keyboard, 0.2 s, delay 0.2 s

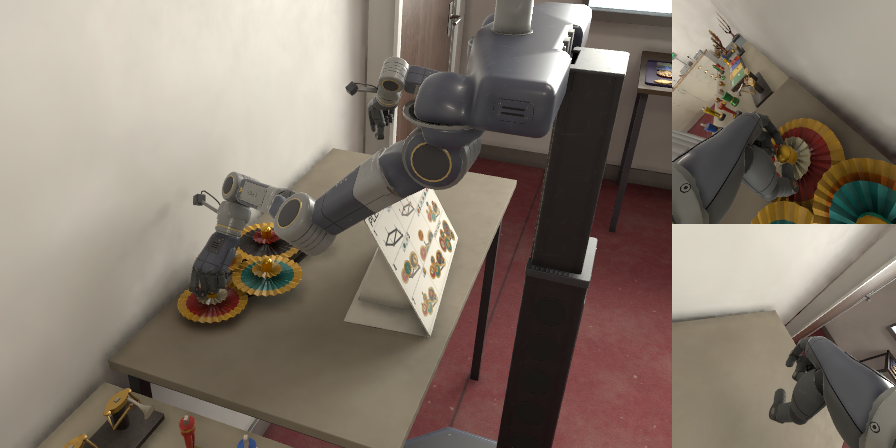R 112 734 1743, 0 100 -1, -16 1 99, 22, tips 17 21 106, 17 73 107, 7 43 74, -10 40 66, -21 39 60. L -274 885 1219, 0 100 0, 50 0 87, 18, tips 17 -23 106, 17 -70 107, 7 -43 74, -10 -41 66, -21 -39 59. Base. Camera 1735, 0 50 86, 100 0 0

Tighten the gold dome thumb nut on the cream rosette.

L> e1 x9 thumb 0 -1 -1 index 0 2 -2 middle 0 0 -2 ring 0 0 -2 little 0 0 -2
